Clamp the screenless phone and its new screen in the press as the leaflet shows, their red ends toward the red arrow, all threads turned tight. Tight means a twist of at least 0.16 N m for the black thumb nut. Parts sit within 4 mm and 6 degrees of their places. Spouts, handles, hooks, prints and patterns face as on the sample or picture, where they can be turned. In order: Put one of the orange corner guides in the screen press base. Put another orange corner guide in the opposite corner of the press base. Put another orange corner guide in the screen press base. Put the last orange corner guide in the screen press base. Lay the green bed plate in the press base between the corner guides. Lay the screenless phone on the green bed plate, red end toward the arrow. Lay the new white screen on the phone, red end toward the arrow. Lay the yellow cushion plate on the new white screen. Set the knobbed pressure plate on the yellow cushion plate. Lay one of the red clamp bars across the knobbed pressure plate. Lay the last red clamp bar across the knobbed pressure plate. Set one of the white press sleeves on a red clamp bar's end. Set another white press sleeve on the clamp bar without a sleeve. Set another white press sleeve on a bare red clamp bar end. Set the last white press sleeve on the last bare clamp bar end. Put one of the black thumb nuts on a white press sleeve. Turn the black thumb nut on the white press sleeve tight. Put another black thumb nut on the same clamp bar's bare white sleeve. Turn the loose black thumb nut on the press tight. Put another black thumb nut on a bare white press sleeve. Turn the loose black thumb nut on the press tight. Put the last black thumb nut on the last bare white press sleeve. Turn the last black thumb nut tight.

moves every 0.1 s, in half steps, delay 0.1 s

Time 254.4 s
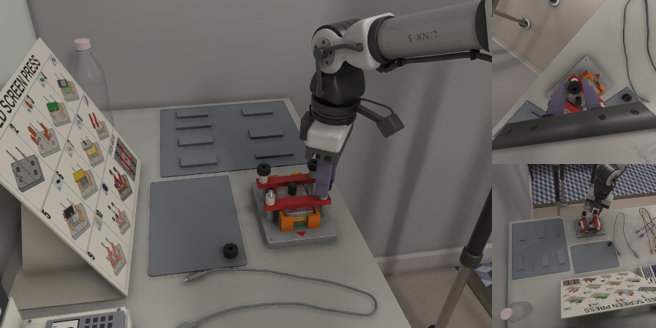C535 R534615394500600500460500409030e590521331

R499500499500456500500e500508497
R500500500500416500500
R500500500500396500500
R500500500500394500500
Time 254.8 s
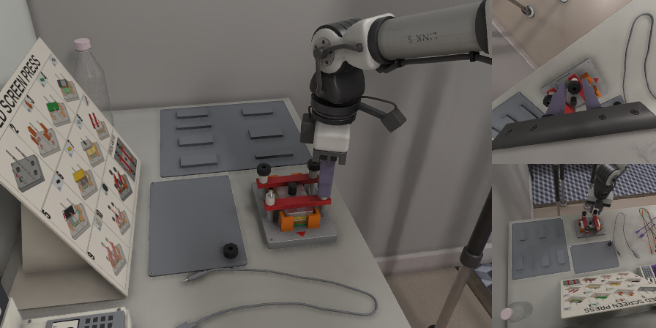C535 R533615394499600500499500400030e590522331

R500500500500392500500
R500500500500392500500
R500500500500392500500
R500500500500394500500
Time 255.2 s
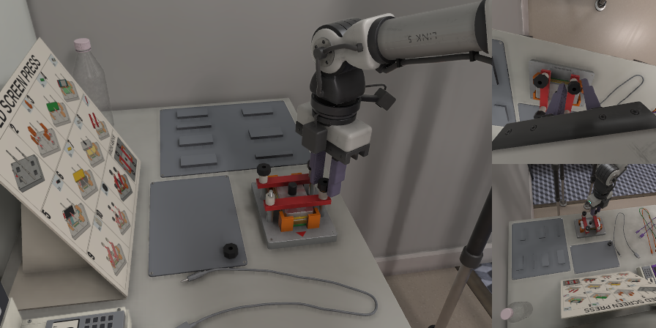C535 R533615394500600500570500429030e590522331

R500500500500394500500
R500500500500392500500
R500500500500392500500
R500500500500392500500
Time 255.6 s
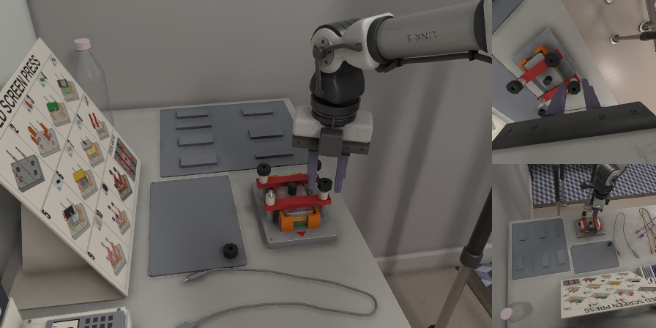C535 R533615394500600500600500499030e589521331

R500500500500394500500
R500500500500394500500
R500500500500392500500
R500500500500392500500
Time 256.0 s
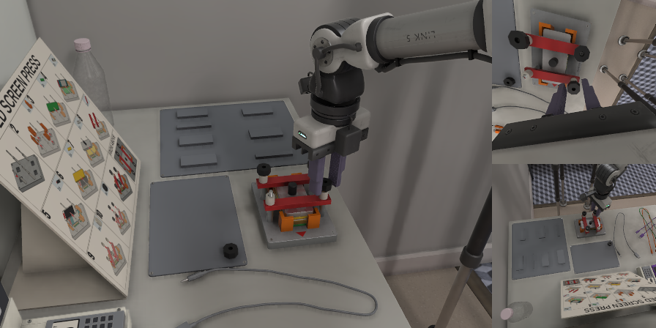C535 R533615394500600500571500570030e589521331

R500500500500392500500
R500500500500394500500
R500500500500394500500e503508497
R500500500500392500500
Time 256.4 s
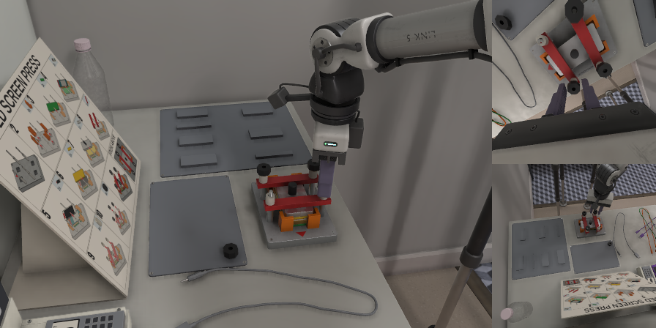C535 R533615394500600500501500600030e589521331

R500500500499392501500
R500500500499394501500
R500500500500394500500
R500500500500400500500
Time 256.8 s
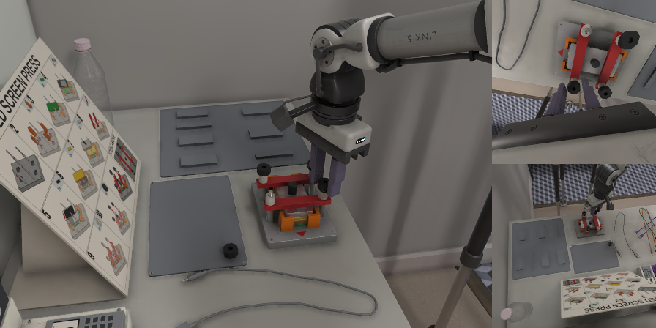C535 R533615394500600500430500571030e590521331

R500500500500436500500
R500500500500476500500
R500500500
R500500500500500500485
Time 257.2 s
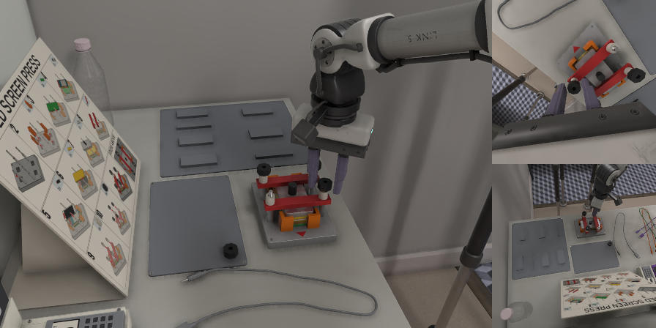C535 R533615393500600500408500540030e590521331

hold
hold
hold
R500500500
hold
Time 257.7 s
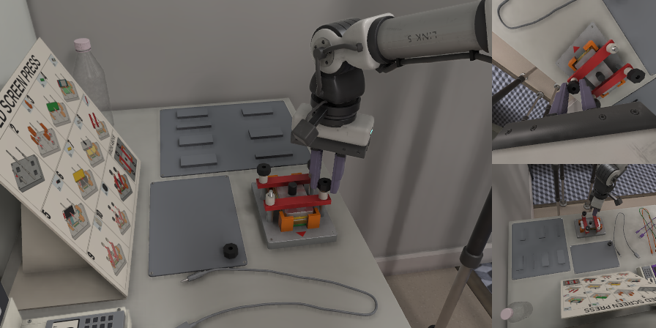C535 R533615394500600500408500540021e590521331

hold
R500500500500500500490
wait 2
R500500500500546500500
R500500500500592500500
R500500500500612500500
R500500500500612500500
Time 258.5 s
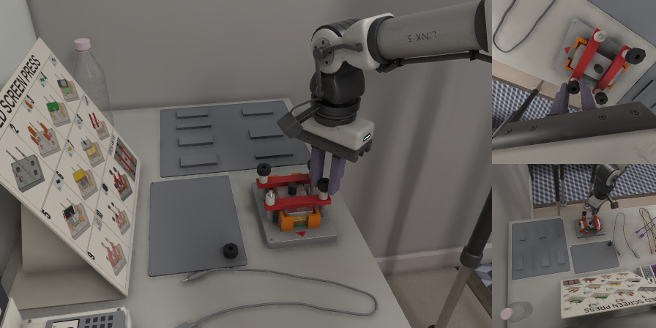C535 R533615394500600500441500581021e589521331

R500500500500612500500
R500500500500612500500
R500500500500612500500
R499500501500614500500
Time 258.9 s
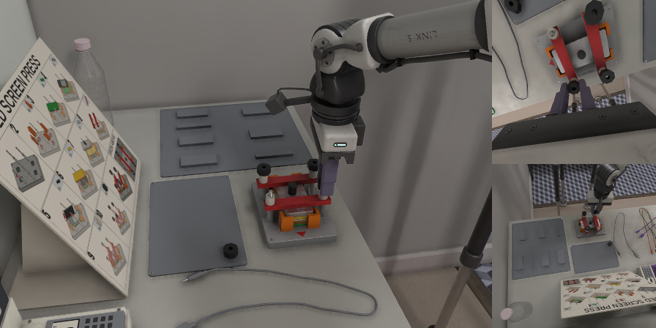C535 R533615393500600500519500598021e589521331

R499500501500614500500e500510497
R499500501500612500500
R499500501500612500500
R500500503500614500500
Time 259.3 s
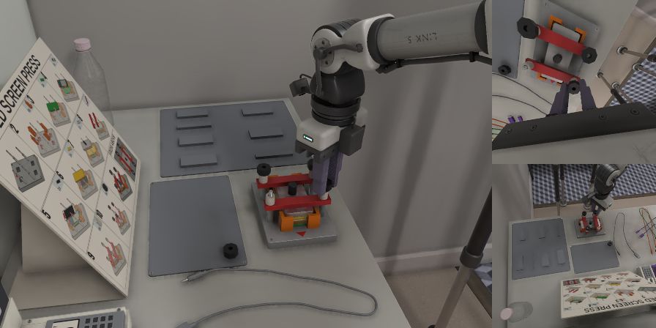C535 R533615393500600500585500553021e590522331

R500500503501614499500
R500500503501612499500
R501500501500612500500
R501500501500612500500
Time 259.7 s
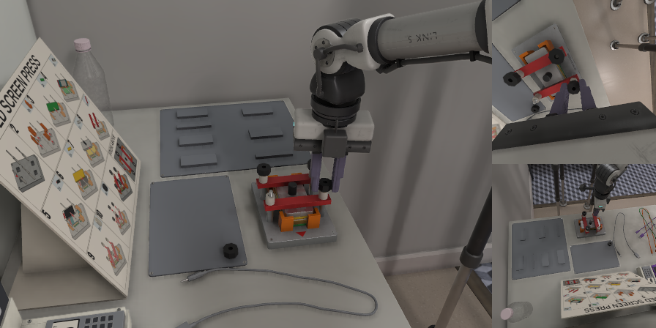C535 R533615393499600500596501473021e590521331

R501500501500614500500
R501500501500614500500
R501500501499612499500
R501500501499612499500e497506500
